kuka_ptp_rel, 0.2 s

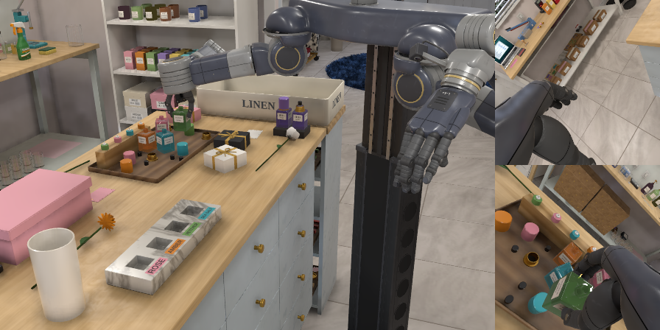R joints 42 81 94 99 -42 -85 -87, 148 -657 149, 1 -2 -100, 54 -84 3, 41, tips 15 18 124, 24 74 125, 6 74 125, -10 40 58, -21 40 53. L joints 92 79 -42 112 87 -102 13, 357 399 349, 0 0 -100, -100 0 0, 96, tips 15 12 123, 21 -106 124, 4 -106 125, -13 -107 122, -28 -104 102. Torso joints 687. Base. Camera 1103 858 737, -58 -71 -40, -77 64 -3

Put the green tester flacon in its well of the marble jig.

R: PTP_REL {A1 -8.03, A2 -0.62, A3 0.59, A4 7.78, A5 0.55, A6 -5.72, A7 -5.88}
R: GRIP(26.0)
R: SET_ring({ring_x 0.1, ring_y 0.8, ring_z -1.3})
R: SET_little({little_x -0.4, little_y 0.9, little_z -1.4})
L: PTP_REL {A1 0.06, A2 -0.07, A3 0.00, A4 0.00, A5 -0.01, A6 0.00, A7 -0.08}
